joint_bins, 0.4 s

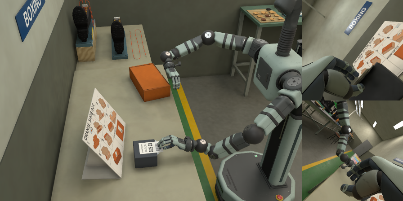R joints 100 33 42 55 -37 -74 -78, 562 -150 951, -6 42 -90, -16 89 43, 19, tips 13 23 105, 18 55 106, 3 56 105, -11 56 102. L joints 61 29 67 55 -61 30 -100, 710 222 858, 91 0 -42, -42 1 -91, 18, tips 13 -23 104, 17 -53 105, 3 -55 105, -11 -51 102. Torso joints 696. Base. Camera 871 1257 1890, -9 -81 -58, -99 12 -1

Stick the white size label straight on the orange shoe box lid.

128 128 128 128 128 128 128 62 128 128 128 128 128 128 128 128 128 128 128 128 128 128 128 128 128 128 128 18 128 125 128 128 133 128 128 132 128 128 133 128 128 128 128 128
